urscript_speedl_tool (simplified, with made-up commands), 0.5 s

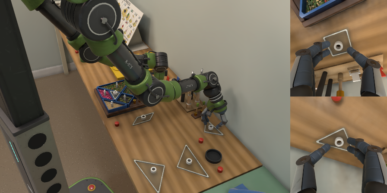R 323 932 966, -3 100 3, -82 -4 57, 40, tips 0 -29 145, 12 28 147, -12 28 146. L 76 934 1224, -1 100 -4, 4 4 100, 40, tips 0 29 146, 12 -28 147, -12 -28 146. Base. Camera 1774, 0 62 78, 100 0 0

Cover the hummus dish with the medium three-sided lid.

right: speedl(in_tool([0.000, 0.000, 0.000, 0.00, 0.00, 0.00]), a=5)
right: rq_move(174)
right: set_thumb([0.000, 0.000, 0.000])
right: set_index([0.000, 0.000, 0.000])
right: set_middle([0.000, 0.000, 0.000])
left: speedl(in_tool([0.000, 0.004, 0.024, -0.02, -0.01, 0.00]), a=5)
left: rq_move(198)
left: set_thumb([0.000, -0.013, 0.000])
left: set_index([0.000, 0.013, 0.000])
left: set_middle([0.000, 0.011, -0.002])
set_base([0.000, 0.000, 0.000])
